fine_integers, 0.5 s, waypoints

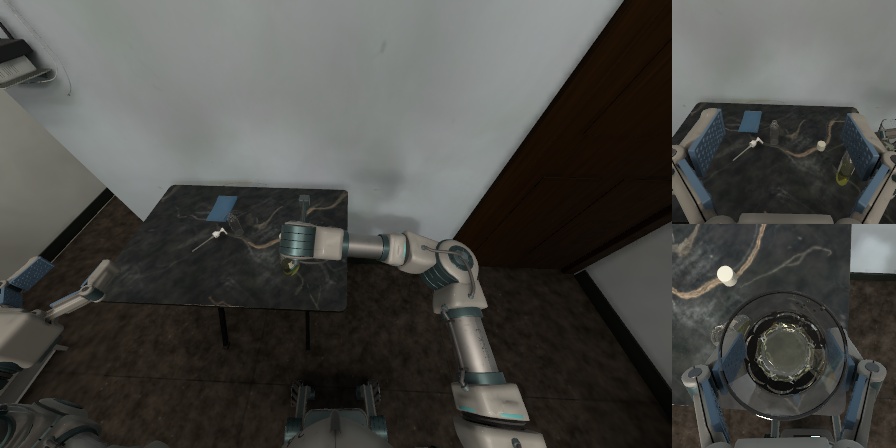R 558 77 963, 59 3 -81, 2 -100 -1, 74. L 358 394 1193, 99 -7 -7, -7 -100 0, 96. Base. Head -1 51. Camera 181 4 1500, 62 -1 -78, -2 -100 0
55798,7656,96345,-29668,-302,-9682,7395,35754,39418,119299,22644,-746,21037,9600,0,0,0,-188,8930

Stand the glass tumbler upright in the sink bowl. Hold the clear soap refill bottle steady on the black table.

62128,-5345,94261,-30104,2032,-10058,6407,35755,39403,119317,22642,-745,21052,9600,2,9,0,-187,8930
